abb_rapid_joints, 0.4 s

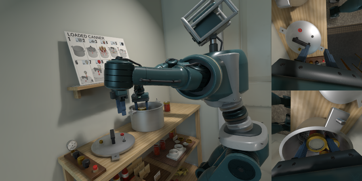R joints 105 -11 -112 69 -72 80 -46, 456 94 136, 6 -13 -99, 86 50 -1, 58. L joints 116 70 -108 114 -80 93 -68, 395 329 202, -2 1 -100, -94 35 2, 50. Torso joints 373. Base. Camera -151 789 397, 68 -73 -13, -74 -67 -12
T_ROB_R: MoveAbsJ [104.9,-10.9,-111.5,68.5,-72.0,79.8,-45.7], vmax, fine, tool0;
T_ROB_R: g_MoveTo 58.0;
T_ROB_L: MoveAbsJ [115.5,70.3,-108.1,113.7,-79.6,93.0,-68.3], vmax, fine, tool0;
T_ROB_L: g_MoveTo 50.2;
Set_torso [373.3];
Set_base [0.0,0.0,0.0];

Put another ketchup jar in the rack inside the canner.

T_ROB_R: MoveAbsJ [103.4,-11.0,-112.5,68.7,-73.0,78.5,-45.3], vmax, fine, tool0;
T_ROB_R: g_MoveTo 48.0;
Set_base [-0.1,0.0,0.0];
